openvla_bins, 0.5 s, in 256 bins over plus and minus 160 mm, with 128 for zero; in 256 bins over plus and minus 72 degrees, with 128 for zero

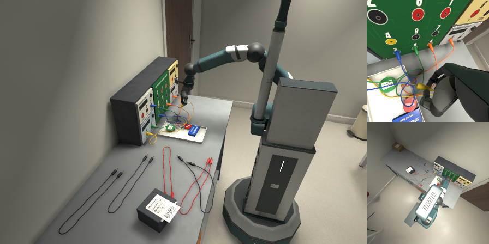R 6 -94 1402, 2 100 1, -21 -1 98, 2, tips 18 35 106, 19 57 107, 7 45 63. Base. Camera 857, 0 -81 -58

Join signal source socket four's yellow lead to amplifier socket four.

95 129 113 116 163 182 0 128 125 130 127 130 130 128 128 128 128 128 128
